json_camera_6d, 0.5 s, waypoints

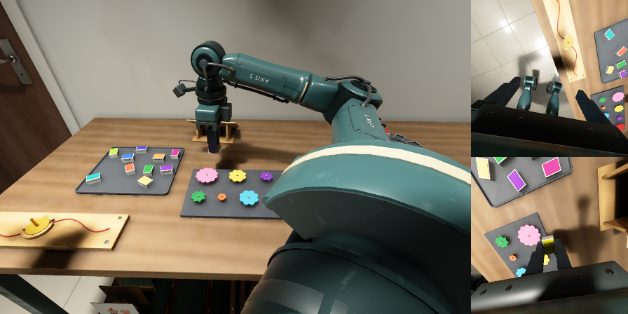R -56 -32 558, -1 80 59, 17 -58 79, 21. L -352 36 232, 0 80 60, 59 -49 65, 110. Base. Head -54 37. Camera 393, 0 -80 -60
{"right": {"position": [-0.056, -0.032, 0.558], "rotation": [-0.986, -0.106, 0.129, 0.167, -0.584, 0.794], "gripper": 0.021}, "left": {"position": [-0.352, 0.036, 0.232], "rotation": [-0.809, -0.353, 0.471, 0.588, -0.487, 0.646], "gripper": 0.110}, "base": [0.000, 0.000, 0.000], "head": [-0.941, 0.644]}

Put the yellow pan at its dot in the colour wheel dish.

{"right": {"position": [0.148, -0.037, 0.564], "rotation": [-0.926, -0.233, 0.298, 0.378, -0.546, 0.748], "gripper": 0.018}, "left": {"position": [-0.352, 0.036, 0.232], "rotation": [-0.809, -0.354, 0.470, 0.588, -0.486, 0.646], "gripper": 0.110}, "base": [0.000, 0.000, 0.000], "head": [-0.941, 0.644]}
